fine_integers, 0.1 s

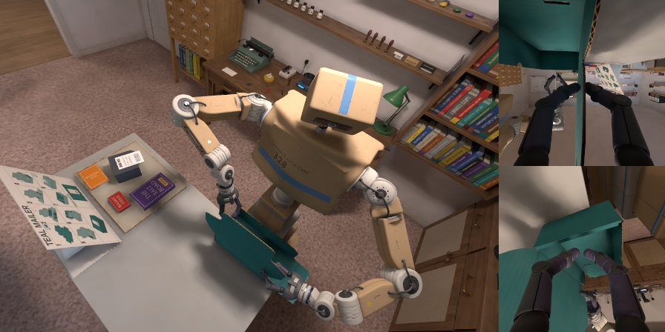R 322 -88 1016, 8 40 -91, -95 31 6, 5, tips 0 -11 146, 0 10 147. L 398 149 1021, 13 -93 -35, 99 15 -6, 2, tips 0 9 145, 0 -10 146. Base. Camera 677 128 1932, -53 -30 -79, -64 75 15
32241,-8840,101623,-16316,22793,4145,516,0,-1143,14601,0,1033,14662,39771,14883,102064,13106,15925,-9718,221,0,903,14465,0,-977,14569,0,0,0

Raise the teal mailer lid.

32369,-7422,101804,-13596,24934,4945,999,0,-1250,14636,0,1331,14629,39583,18096,102224,11150,17691,-10987,2035,0,2103,14565,0,-1977,14669,0,-17,-7
